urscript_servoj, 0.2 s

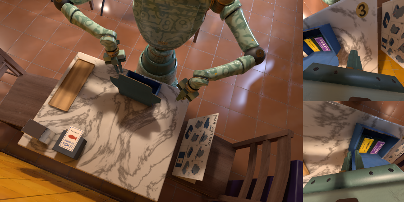R joints 56 68 -76 136 75 -75 76, 365 -215 880, 26 26 -93, -28 94 19, 11. L joints 75 45 -85 108 95 -78 45, 470 139 882, 13 -29 -95, 65 74 -14, 0. Torso joints 328. Base. Camera 943 -21 1857, -40 1 -92, -16 98 8
servoj([0.9769, 1.1925, -1.3204, 2.3722, 1.3006, -1.3160, 1.3272]) # right
rq_move(230) # right
servoj([1.3023, 0.7832, -1.4788, 1.8822, 1.6508, -1.3660, 0.7810]) # left
rq_move(255) # left
set_torso([0.328])
set_base([0.000, 0.000, 0.0000])

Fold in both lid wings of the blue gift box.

servoj([0.9223, 1.3251, -1.2989, 2.3364, 1.2710, -1.0108, 0.8779]) # right
rq_move(241) # right
servoj([1.2407, 0.7921, -1.4028, 1.8096, 1.7167, -1.2453, 0.3885]) # left
set_base([0.000, 0.000, -0.0005])
